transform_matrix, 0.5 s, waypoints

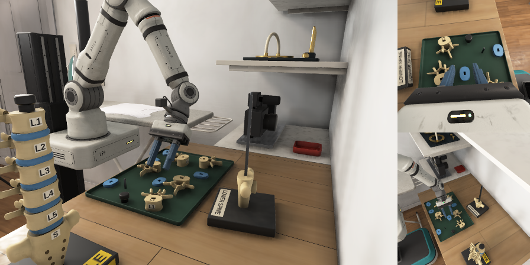R 499 -153 884, -1 -65 -76, -100 1 0, 42. Camera 875 -694 1163, -41 87 -28, 90 43 1
matrix: -0.006 -1.000 -0.008 0.499 -0.756 0.010 -0.654 -0.153 0.654 0.003 -0.756 0.884; gripper: 0.042

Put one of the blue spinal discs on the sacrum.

matrix: -0.012 -1.000 -0.014 0.499 -0.756 0.018 -0.654 -0.151 0.654 0.003 -0.757 0.845
